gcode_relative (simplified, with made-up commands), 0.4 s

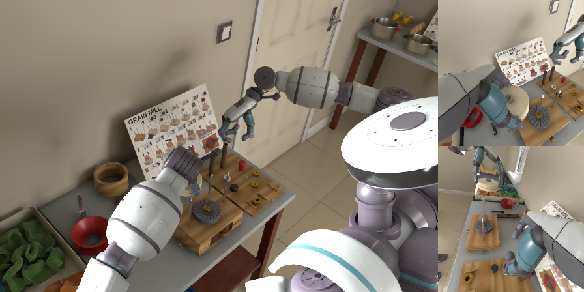R 678 -300 1002, -27 14 -95, 47 88 0, 22, tips 24 28 134, 25 87 136, 9 54 93. L 617 13 1057, -6 -34 -94, -98 18 0, 90, tips 21 -4 154, 30 -114 155, 5 -114 155. Base. Camera -22 675 1992, 47 -59 -65, -72 -69 11

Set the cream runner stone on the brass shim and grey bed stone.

T1 G91 G1 X0.0 Y0.0 Z0.0 A0.0 B0.0 C0.0 S22.4
T2 G91 G1 X-14.4 Y-68.8 Z16.6 A0.0 B0.2 C15.0 S75.2
